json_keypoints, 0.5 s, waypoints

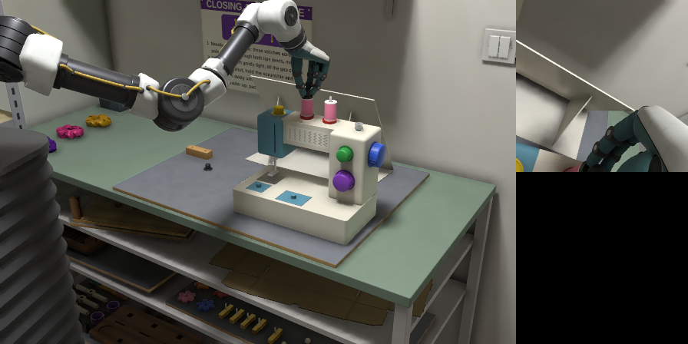R 521 -618 1130, 0 0 -100, 87 -49 0, 8, tips 15 34 124, 24 56 126, 6 58 125, -10 43 57, -21 42 52. Base. Camera -852 -1004 1570, 85 32 -42, 34 -94 -2
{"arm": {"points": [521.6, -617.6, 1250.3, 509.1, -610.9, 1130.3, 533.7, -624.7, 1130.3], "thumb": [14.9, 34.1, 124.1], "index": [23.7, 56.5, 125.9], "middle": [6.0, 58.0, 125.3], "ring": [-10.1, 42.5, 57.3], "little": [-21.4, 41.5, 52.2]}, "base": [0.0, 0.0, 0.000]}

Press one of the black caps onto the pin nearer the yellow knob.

{"arm": {"points": [519.3, -615.0, 1225.7, 510.3, -610.3, 1105.7, 527.8, -620.1, 1105.7], "thumb": [17.0, 42.1, 121.6], "index": [23.1, 51.2, 124.1], "middle": [6.0, 55.6, 124.2], "ring": [-10.3, 42.7, 57.8], "little": [-21.0, 41.7, 52.4]}}
